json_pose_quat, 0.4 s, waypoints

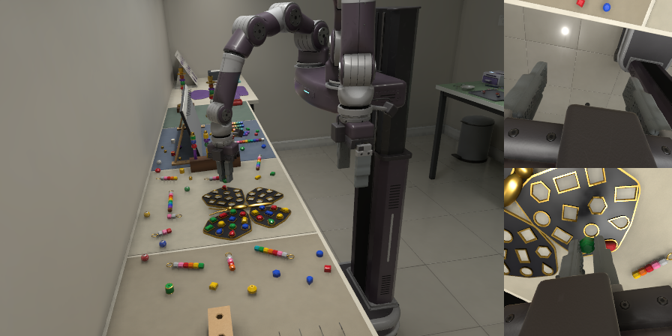R 430 68 68, 0 -1 -100, 83 -55 0, 16. L 163 492 240, 0 0 -100, 0 -100 0, 94. Base. Camera 470 1239 599, -10 -91 -40, -99 14 -6
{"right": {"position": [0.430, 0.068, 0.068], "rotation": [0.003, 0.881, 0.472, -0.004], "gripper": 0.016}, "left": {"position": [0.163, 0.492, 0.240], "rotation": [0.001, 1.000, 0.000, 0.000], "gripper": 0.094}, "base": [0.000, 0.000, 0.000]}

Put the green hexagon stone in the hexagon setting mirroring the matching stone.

{"right": {"position": [0.423, 0.137, 0.049], "rotation": [-0.001, 0.731, 0.682, -0.002], "gripper": 0.000}}
